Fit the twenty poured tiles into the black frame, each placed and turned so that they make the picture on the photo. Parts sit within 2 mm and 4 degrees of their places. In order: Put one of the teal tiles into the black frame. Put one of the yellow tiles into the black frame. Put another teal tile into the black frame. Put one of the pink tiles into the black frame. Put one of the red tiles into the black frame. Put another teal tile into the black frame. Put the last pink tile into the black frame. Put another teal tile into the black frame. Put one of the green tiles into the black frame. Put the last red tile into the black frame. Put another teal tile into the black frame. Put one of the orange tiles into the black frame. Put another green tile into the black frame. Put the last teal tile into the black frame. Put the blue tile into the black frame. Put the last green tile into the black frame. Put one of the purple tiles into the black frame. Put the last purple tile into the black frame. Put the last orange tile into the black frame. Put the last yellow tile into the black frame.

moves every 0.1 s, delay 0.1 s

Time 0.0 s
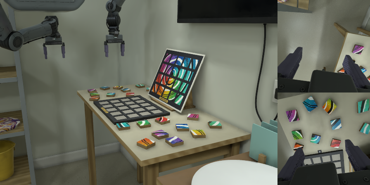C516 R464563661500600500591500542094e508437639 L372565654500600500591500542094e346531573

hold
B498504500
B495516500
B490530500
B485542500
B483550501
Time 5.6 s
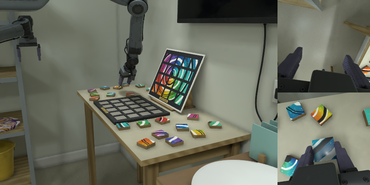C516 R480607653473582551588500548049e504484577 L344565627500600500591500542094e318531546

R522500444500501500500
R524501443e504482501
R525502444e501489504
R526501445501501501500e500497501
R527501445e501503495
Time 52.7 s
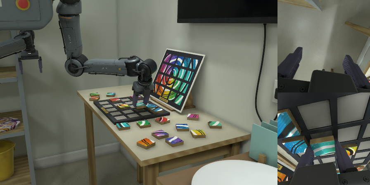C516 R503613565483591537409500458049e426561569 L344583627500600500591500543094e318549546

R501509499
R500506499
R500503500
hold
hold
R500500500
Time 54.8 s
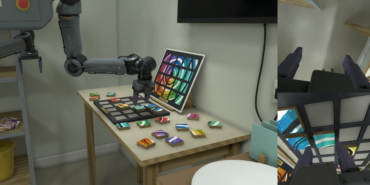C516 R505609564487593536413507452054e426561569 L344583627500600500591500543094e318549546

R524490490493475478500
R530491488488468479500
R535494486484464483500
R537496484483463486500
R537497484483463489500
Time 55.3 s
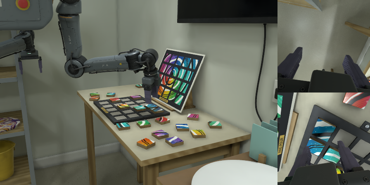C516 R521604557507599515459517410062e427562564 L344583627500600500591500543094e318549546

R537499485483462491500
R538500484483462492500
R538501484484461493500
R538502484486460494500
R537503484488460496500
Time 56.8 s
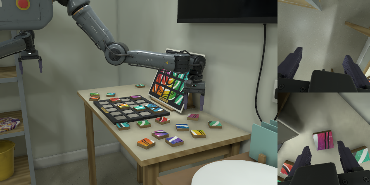C516 R566610539500600500596500473062e479545542 L344583627500600500591500543094e318549546

hold
R500511500
R500521500
R500521500500501500500
R501515500500501500482
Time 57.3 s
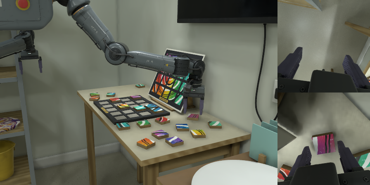C516 R566617539500600500596500472062e480544540 L344583627500600500591500543094e318549546

R501509500500500500500
R500504500
hold
R500501500
hold
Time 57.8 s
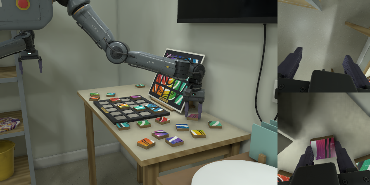C516 R566620539500600500596500472049e480543540 L344583627500600500591500543094e318549546

hold
R499501500500500500494
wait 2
R500490500
R498481500
R492479497
R483483494500499500500
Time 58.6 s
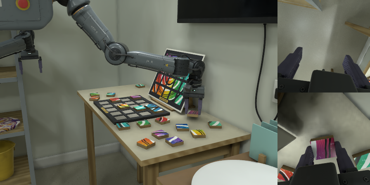C516 R565613539500600500596500472049e477546541 L344583627500600500591500543094e318549546

R469488492500496500500
R457492494500492501500
R448496501500486501500
R444498509500479501500
R445499518500473501500e455516536
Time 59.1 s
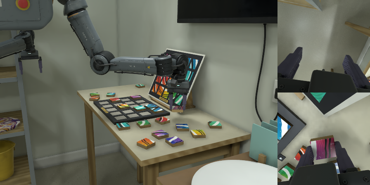C516 R541608538501600500600499493049e457558552 L344583627500600500591500543094e318549546

R448499527500469501500e451512534
R451500534500466501500e449509527
R455501539500464500500e450505520
R459501543500462500500e456501518
R462501546500461501500e464498518
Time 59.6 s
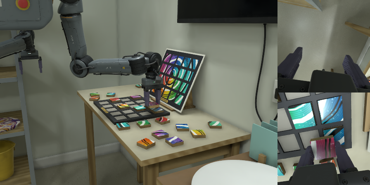C516 R516608554501600500587499549049e434562564 L344583627500600500591500543094e318549546

R465501548500461501500e469497516
R467502549500461500500e472496512
R469502549501461500500
R470502551501461501500
R472502552500461501500
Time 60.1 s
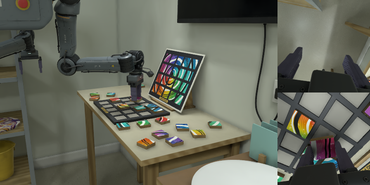C516 R497609580501600500529500596049e417560570 L344583627500600500591500543094e318549546

R474503551500461500500e490500494
R477503545501465500500e494501494
R481502538501472501500e499501496
R488501528500480501500e501501495
R493501517500487500500e502501497
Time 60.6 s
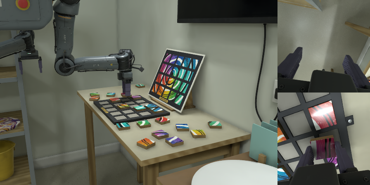C516 R484610606500600500462500593049e412560568 L344583627500600500591500543094e318549546

R497501507
hold
R500500500500500500500
hold
R500501500
R501506499
R501512499
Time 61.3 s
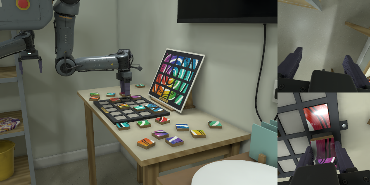C516 R483610608500600500458500591049e413561568 L344583627500600500591500543094e318549546

R501513499
R500512499
R500509500
R500507500
hold
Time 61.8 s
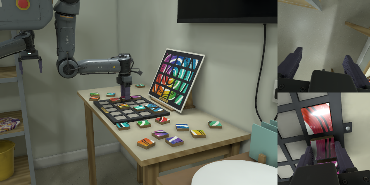C516 R483616608500600500458500591049e417562561 L344583627500600500591500543094e318549546

hold
hold
R500500500
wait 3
R500500500500500500510
R500500500500500500505
hold
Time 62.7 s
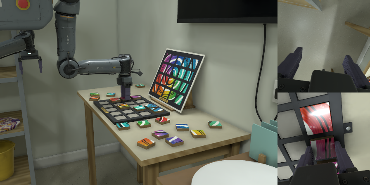C516 R483617608500600500458500591049e417562561 L344583627500600500591500543094e318549546

hold
hold
hold
R500496500
R500488500
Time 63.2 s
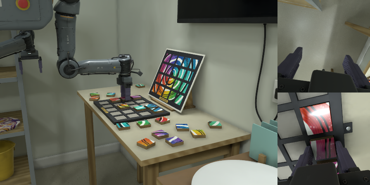C516 R483617608500600500458500591054e417562561 L344583627500600500591500543094e318549546

R500483503500502500500
R501485508500508501500
R503490515499516503508
R506494525499526504500
R508495533499534504500
